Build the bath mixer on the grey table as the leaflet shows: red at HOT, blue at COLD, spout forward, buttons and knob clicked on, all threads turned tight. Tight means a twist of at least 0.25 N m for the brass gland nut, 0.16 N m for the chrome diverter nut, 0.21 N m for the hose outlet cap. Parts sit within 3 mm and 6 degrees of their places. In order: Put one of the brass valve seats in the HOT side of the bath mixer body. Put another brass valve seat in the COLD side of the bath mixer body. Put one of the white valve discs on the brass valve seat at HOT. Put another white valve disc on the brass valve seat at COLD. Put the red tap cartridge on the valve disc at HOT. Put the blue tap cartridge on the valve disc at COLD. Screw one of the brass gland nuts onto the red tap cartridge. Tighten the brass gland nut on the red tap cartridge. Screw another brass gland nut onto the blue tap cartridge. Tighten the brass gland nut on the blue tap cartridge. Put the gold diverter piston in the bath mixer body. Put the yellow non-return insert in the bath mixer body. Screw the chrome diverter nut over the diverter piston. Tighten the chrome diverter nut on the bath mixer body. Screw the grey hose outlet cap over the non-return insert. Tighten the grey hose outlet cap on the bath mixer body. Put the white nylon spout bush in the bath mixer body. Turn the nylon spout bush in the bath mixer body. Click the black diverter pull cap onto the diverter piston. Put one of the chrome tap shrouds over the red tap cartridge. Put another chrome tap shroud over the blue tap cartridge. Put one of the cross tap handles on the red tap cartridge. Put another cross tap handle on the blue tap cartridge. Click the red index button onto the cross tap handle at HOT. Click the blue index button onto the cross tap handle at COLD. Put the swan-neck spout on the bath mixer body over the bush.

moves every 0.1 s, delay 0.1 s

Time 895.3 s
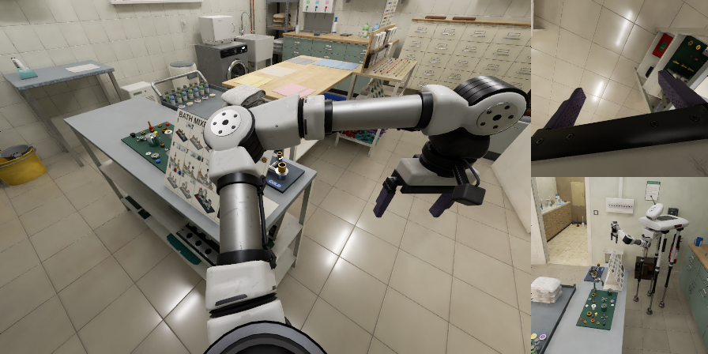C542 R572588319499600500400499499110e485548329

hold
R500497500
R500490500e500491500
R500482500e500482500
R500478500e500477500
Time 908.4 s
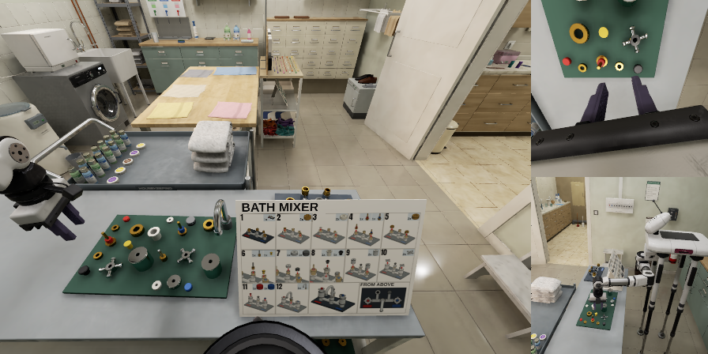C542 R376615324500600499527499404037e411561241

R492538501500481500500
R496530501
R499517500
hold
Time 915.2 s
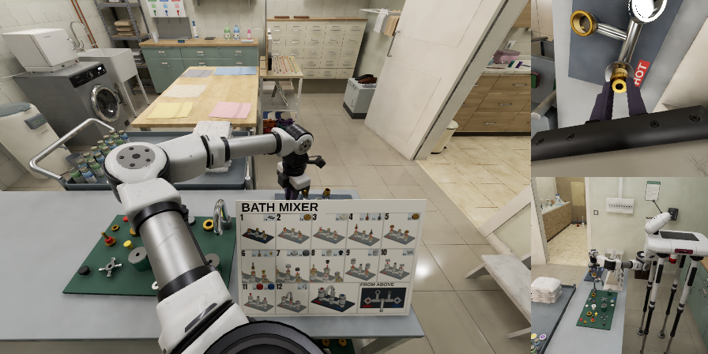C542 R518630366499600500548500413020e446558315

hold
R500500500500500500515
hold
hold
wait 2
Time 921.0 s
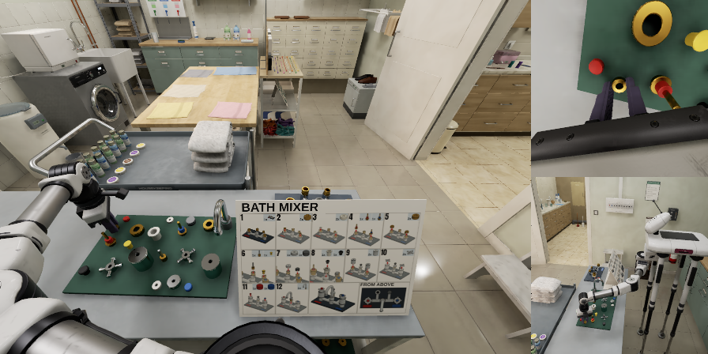C542 R372647348500600500548500412021e411577268

R500497500
R500491500500500500494
R508484503
R523481507
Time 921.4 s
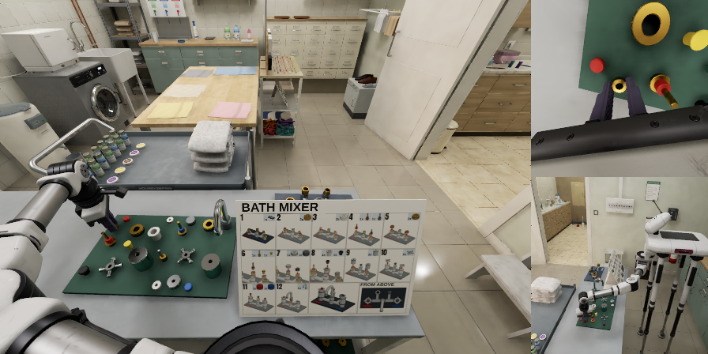C542 R372645348500600500548500412020e411576268

R540481512
R553484516
R561488519
R563491520
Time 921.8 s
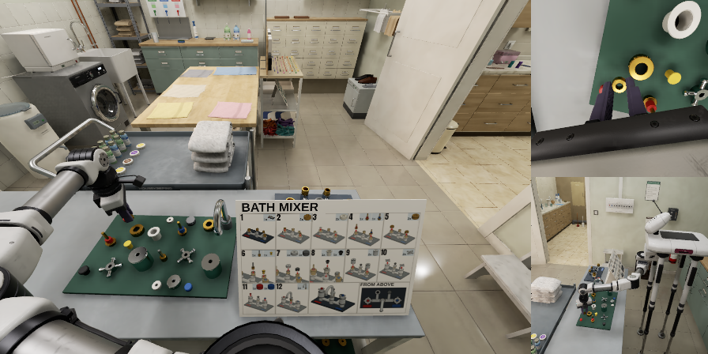C542 R389638354499600500548500413020e411571267

R564493519
R564494518
R565494517
R565494516
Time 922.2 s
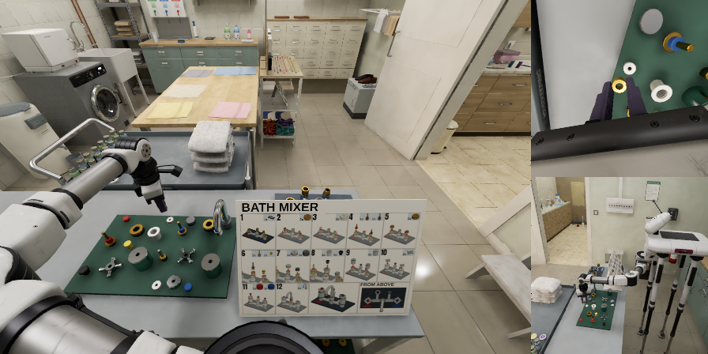C542 R415635361499600500548500413020e413567271

R565493515
R565493513499500500500
R566493511
R566494510
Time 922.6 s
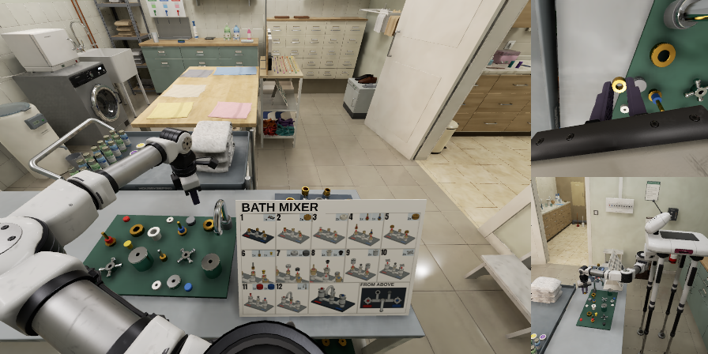C542 R441632367499600499549500413020e417564280

R566494509
R566494507
R566493505
R566493504500500499500
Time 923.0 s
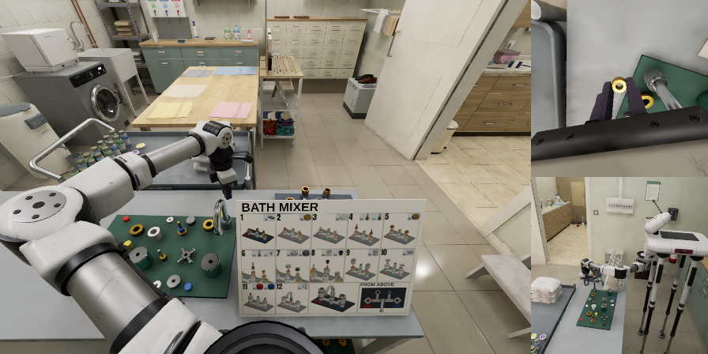C542 R468630371499600499549500413020e424561292

R567494502
R567494501
R567493500
R566493498
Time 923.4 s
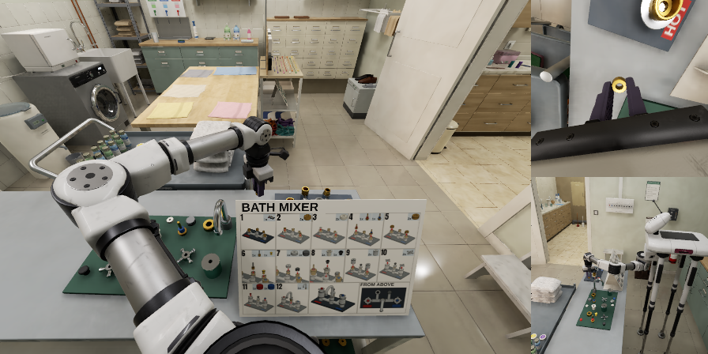C542 R495627372499600499549500413020e434559305

R566494496
R566494495
R566494494
R566493492
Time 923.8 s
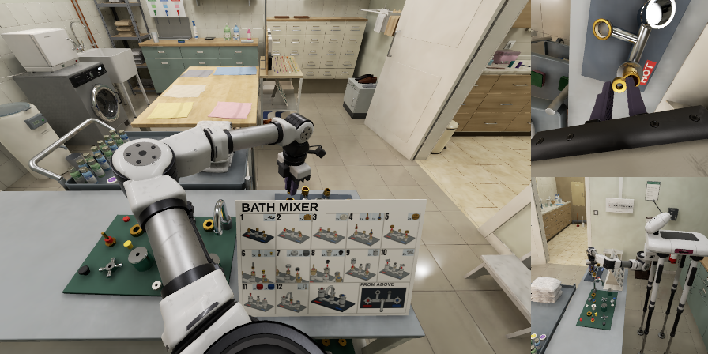C542 R522624371499600499549500413020e448557317

R566494491
R566495490
R565499490
R563503490
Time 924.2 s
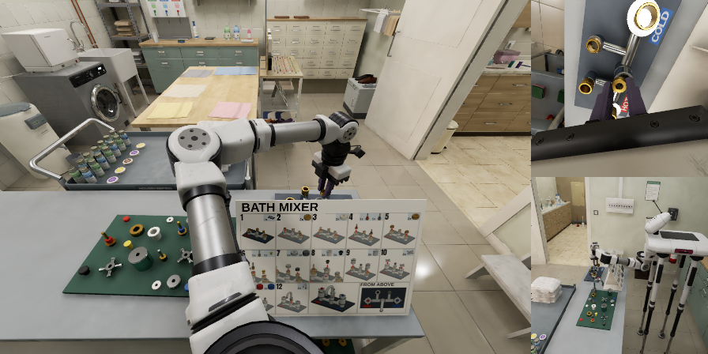C542 R549622367499600500549500413020e467556326

R553509492
R535514494
R518514497
hold
